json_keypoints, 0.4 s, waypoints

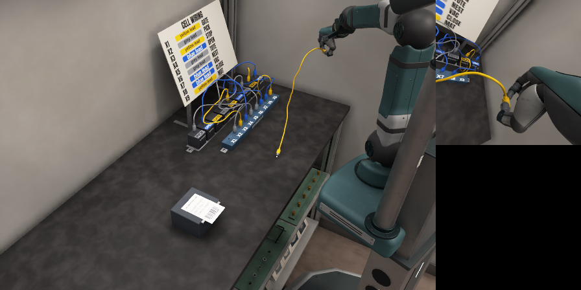R 498 -274 324, 6 -17 -98, 90 -42 13, 3, tips 19 32 108, 19 55 109, 6 45 63. Base. Camera -303 957 1027, 59 -51 -63, -66 -76 0
{"arm": {"points": [490.8, -254.2, 442.0, 487.8, -269.2, 322.4, 508.8, -279.0, 325.4], "thumb": [18.6, 31.9, 107.7], "index": [18.8, 55.4, 109.4], "middle": [6.5, 45.2, 62.6]}, "base": [0.0, 0.0, 0.000]}

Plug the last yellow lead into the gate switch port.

{"arm": {"points": [448.0, -244.9, 528.0, 454.4, -224.7, 409.5, 468.7, -238.8, 409.5], "thumb": [18.6, 45.4, 98.2], "index": [22.5, 36.0, 94.9], "middle": [6.5, 45.2, 62.5]}, "base": [0.1, 0.0, 0.000]}
